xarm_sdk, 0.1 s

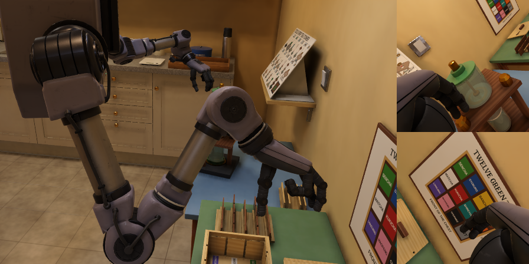R 430 -366 415, 7 -29 -95, 100 -4 8, 90, tips 15 -5 124, 25 99 125, 5 99 125, -11 40 66, -27 38 59. L 467 612 351, 15 -18 -97, -69 69 -23, 42, tips 15 -18 124, 23 -76 125, 5 -75 125, -11 -40 66, -27 -38 60. Base. Camera 145 -849 792, 19 89 -40, 98 -19 5
right.set_servo_cartesian([430.2, -366.3, 415.1, 175.0, 16.9, 86.1])
right.set_gripper_position(793)
right.move_thumb(14.5, -5.5, 124.5)
right.move_index(25.3, 99.0, 125.5)
right.move_middle(5.0, 99.2, 125.1)
right.move_ring(-11.3, 39.9, 65.9)
right.move_little(-27.1, 37.8, 59.5)
left.set_servo_cartesian([467.0, 611.9, 350.6, -166.6, -1.2, -135.2])
left.set_gripper_position(376)
left.move_thumb(14.9, -18.0, 124.2)
left.move_index(23.1, -75.7, 125.1)
left.move_middle(5.0, -75.4, 125.3)
left.move_ring(-11.3, -39.8, 66.2)
left.move_little(-27.0, -37.6, 59.6)
base.move(0.0, 0.0, 0.0)

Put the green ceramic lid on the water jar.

right.set_servo_cartesian([430.6, -366.7, 415.3, 175.0, 17.0, 86.1])
right.move_thumb(14.7, -4.8, 124.5)
right.move_index(24.9, 98.9, 125.5)
right.move_middle(5.0, 99.4, 125.1)
right.move_ring(-11.4, 40.2, 65.6)
right.move_little(-27.4, 37.8, 59.0)
left.set_servo_cartesian([451.6, 616.3, 302.7, -165.3, 1.0, -132.2])
left.set_gripper_position(377)
left.move_thumb(15.0, -17.9, 124.2)
left.move_index(23.0, -76.0, 125.3)
left.move_middle(5.0, -75.9, 124.8)
left.move_ring(-11.3, -39.8, 66.3)
left.move_little(-27.1, -36.9, 59.3)
base.move(-0.1, 0.2, 0.0)
